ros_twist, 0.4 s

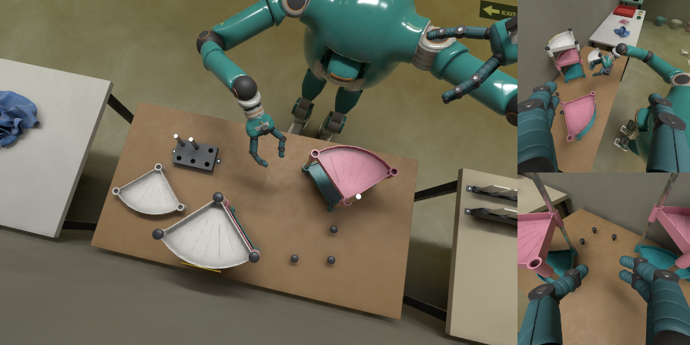R 571 -90 288, 51 63 -59, 79 -62 3, 44, tips 0 -31 146, 12 31 147, -12 30 147. L 325 186 637, 41 -70 -58, -86 -50 0, 126, tips 0 75 145, 12 -74 147, -12 -74 147. Base. Camera 817 -18 1208, -19 -10 -98, -41 91 -1

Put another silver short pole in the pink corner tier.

right_twist: {linear: {x: -0.008, y: -0.221, z: -0.083}, angular: {x: 0.01, y: -0.02, z: -0.46}}
right_gripper: {position: 0.044}
right_thumb: {thumb_x: 0.000, thumb_y: 0.000, thumb_z: 0.000}
right_index: {index_x: 0.000, index_y: 0.000, index_z: 0.000}
right_middle: {middle_x: 0.000, middle_y: 0.000, middle_z: 0.000}
left_twist: {linear: {x: 0.000, y: 0.000, z: 0.000}, angular: {x: 0.00, y: 0.00, z: 0.00}}
left_gripper: {position: 0.126}
left_thumb: {thumb_x: 0.000, thumb_y: 0.000, thumb_z: 0.000}
left_index: {index_x: 0.000, index_y: 0.000, index_z: 0.000}
left_middle: {middle_x: 0.000, middle_y: 0.000, middle_z: 0.000}
cmd_vel: {linear: {x: 0.000, y: 0.000}, angular: {z: 0.000}}
